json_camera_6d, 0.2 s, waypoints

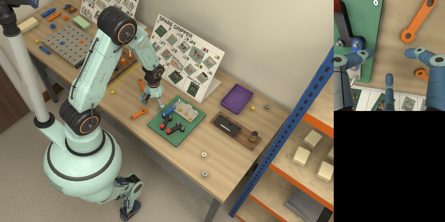R -61 -44 1546, -1 55 83, -56 -69 46, 66, tips 0 -41 143, 35 21 143, -36 21 143. Base. Camera 1322, 0 -55 -83
{"arm": {"position": [-0.061, -0.044, 1.546], "rotation": [-0.829, 0.462, -0.315, -0.559, -0.692, 0.456], "gripper": 0.066, "thumb": [0.000, -0.041, 0.143], "index": [0.035, 0.021, 0.143], "middle": [-0.036, 0.021, 0.143]}, "base": [0.000, 0.000, 0.000]}

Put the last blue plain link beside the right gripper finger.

{"arm": {"position": [-0.063, -0.045, 1.546], "rotation": [-0.829, 0.462, -0.314, -0.559, -0.691, 0.458], "gripper": 0.066, "thumb": [0.000, -0.041, 0.143], "index": [0.035, 0.021, 0.143], "middle": [-0.036, 0.021, 0.143]}, "base": [0.000, 0.016, 0.000]}
